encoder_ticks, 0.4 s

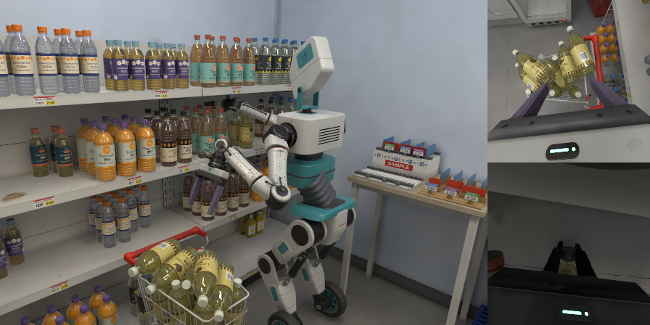R joints 83 -10 -51 45 -11 -51 58, 822 19 1155, 100 1 -8, 1 -100 0, 30. L joints -47 31 77 138 42 -115 -111, 106 607 857, -2 45 -89, 99 10 3, 106. Torso joints 279. Base. Camera -947 1375 1423, 70 -66 -28, -68 -73 3
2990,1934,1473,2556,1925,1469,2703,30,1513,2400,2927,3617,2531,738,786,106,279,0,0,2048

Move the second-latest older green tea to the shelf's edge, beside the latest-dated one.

2966,1958,1475,2638,1933,1430,2685,0,1512,2397,2929,3618,2531,739,784,106,279,0,0,2048
